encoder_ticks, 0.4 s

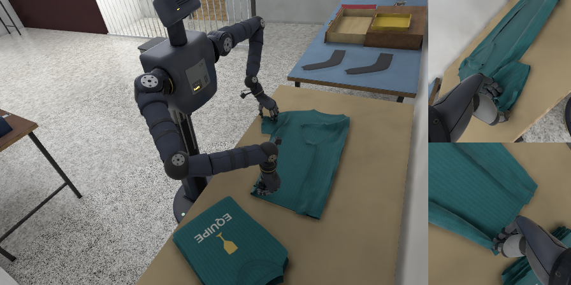R joints 63 32 -81 86 68 -83 47, 489 -140 60, -61 -7 -79, 78 9 -61, 0, tips 15 38 125, 21 52 126, 4 52 126, -12 47 122, -28 49 109. L joints 1 88 -70 135 -22 -46 100, 266 316 18, 0 0 -100, -100 9 0, 46, tips 15 -16 125, 21 -77 126, 4 -76 126, -13 -75 121, -28 -80 109. Torso joints 754. Base. Camera 859 -744 942, -53 54 -66, 79 59 -15
2767,2415,1122,3025,2827,1102,2579,0,15,38,125,21,52,126,4,52,126,-12,47,122,-28,49,109,2063,3044,1253,3583,1798,1525,3182,46,15,-16,125,21,-77,126,4,-76,126,-13,-75,121,-28,-80,109,754,0,0,2048

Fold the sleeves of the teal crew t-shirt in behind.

2767,2415,1122,3025,2827,1102,2579,0,22,86,97,18,25,112,5,38,118,-12,48,122,-28,49,109,2063,3044,1254,3583,1798,1525,3182,30,15,-23,125,21,-66,126,4,-66,126,-13,-67,121,-28,-72,109,754,0,0,2048
